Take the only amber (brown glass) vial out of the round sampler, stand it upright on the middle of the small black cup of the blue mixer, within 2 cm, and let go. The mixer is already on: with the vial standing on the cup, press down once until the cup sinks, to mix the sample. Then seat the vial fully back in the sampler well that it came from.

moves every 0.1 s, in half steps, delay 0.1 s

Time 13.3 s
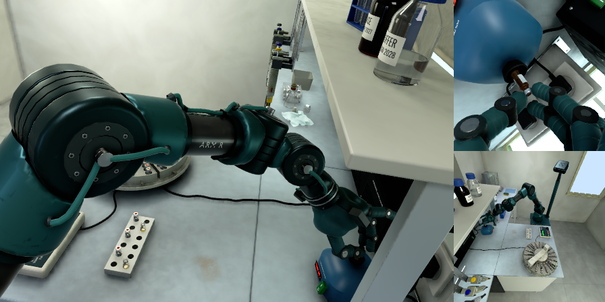C534 R586624363568573495561448560001t500488644i535582643m512510647r488505645l465582643

R500506500t500501500m500498499
Rt500500499m500501500
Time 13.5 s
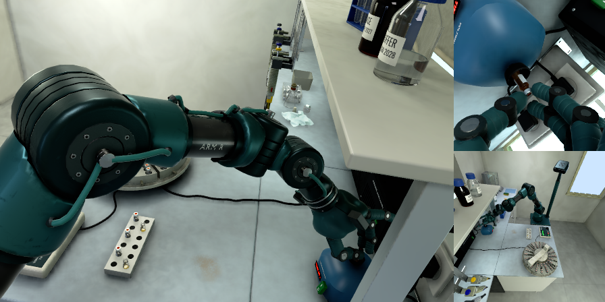C534 R586624363568573495561448560002t500488644i535582643m512510647r488505645l465582643

Rt500499500r500501500
Rm500501500r500502500
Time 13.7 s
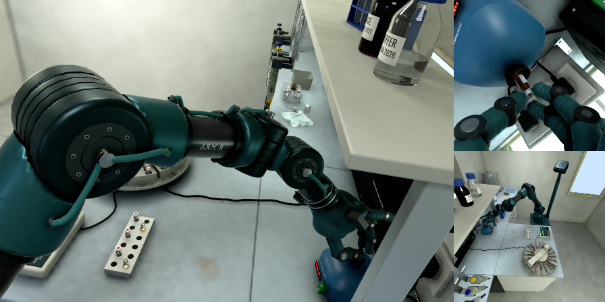C534 R586625363568573495561448560002t500488644i535582643m512512647r488505645l465582643

Rt500498500
Rt500496500m500503499r500504500
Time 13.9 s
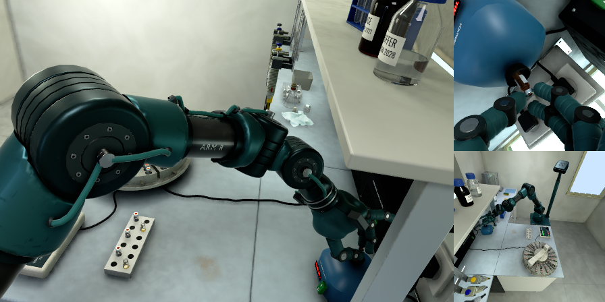C534 R586625363568573495561448560003t500487644i535582643m512512647r488506645l465582643

Rt500492500i500507496m500505499r500509501l500507496
Ri500512493r500509501l500512493
